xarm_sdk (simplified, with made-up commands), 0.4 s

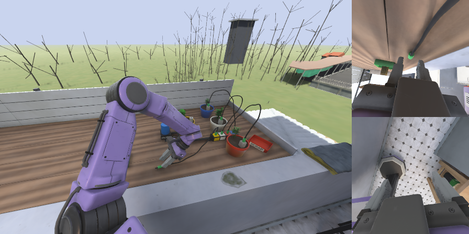R 406 -423 374, 0 0 -100, 0 -100 0, 94. L 356 352 39, -62 34 -71, -48 -88 0, 32. Base. Head 41 33. Camera 117 59 549, 63 56 -54, 66 -75 0
right.set_servo_cartesian([406.3, -423.0, 374.1, -180.0, 0.0, 0.0])
right.set_gripper_position(850)
left.set_servo_cartesian([355.6, 351.7, 38.8, -179.8, 45.1, -28.7])
left.set_gripper_position(287)
base.move(0.0, 0.0, 0.0)
head.move(41.5, 32.9)

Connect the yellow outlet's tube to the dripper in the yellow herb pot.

right.set_servo_cartesian([406.6, -423.3, 373.9, -180.0, 0.0, 0.0])
left.set_servo_cartesian([344.8, 357.3, 17.8, -180.4, 45.3, -28.9])
base.move(-0.1, 0.0, 0.0)
head.move(41.3, 32.9)
